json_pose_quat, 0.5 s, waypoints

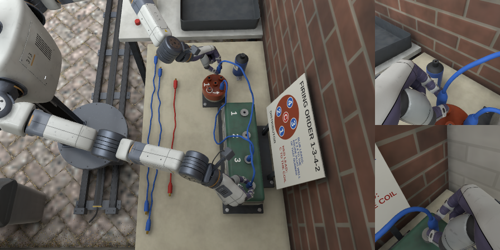R 832 -427 184, 60 28 -75, 43 -90 1, 4, tips 16 33 124, 16 59 125, 7 45 62, -10 43 56, -22 42 51. L 753 22 170, 55 -35 -76, -56 -83 -2, 4, tips 15 -33 124, 16 -59 125, 7 -45 63, -10 -43 56, -22 -42 51. Base. Camera 666 -543 1031, -3 36 -93, 100 0 -3
{"right": {"position": [0.832, -0.427, 0.184], "rotation": [0.072, -0.911, -0.210, -0.348], "gripper": 0.004, "thumb": [0.016, 0.033, 0.124], "index": [0.016, 0.059, 0.125], "middle": [0.007, 0.045, 0.062], "ring": [-0.010, 0.043, 0.056], "little": [-0.022, 0.042, 0.051]}, "left": {"position": [0.753, 0.022, 0.170], "rotation": [0.092, 0.895, -0.280, 0.334], "gripper": 0.004, "thumb": [0.015, -0.033, 0.124], "index": [0.016, -0.059, 0.125], "middle": [0.007, -0.045, 0.063], "ring": [-0.010, -0.043, 0.056], "little": [-0.022, -0.042, 0.051]}, "base": [0.000, 0.000, 0.000]}

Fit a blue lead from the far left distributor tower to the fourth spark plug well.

{"right": {"position": [0.846, -0.420, 0.172], "rotation": [0.066, -0.908, -0.213, -0.355], "gripper": 0.000, "thumb": [0.019, 0.058, 0.113], "index": [0.021, 0.033, 0.113], "little": [-0.021, 0.042, 0.052]}, "left": {"position": [0.765, 0.013, 0.157], "rotation": [0.082, 0.893, -0.284, 0.339], "gripper": 0.000, "thumb": [0.019, -0.060, 0.113], "index": [0.021, -0.033, 0.113], "little": [-0.021, -0.042, 0.051]}}
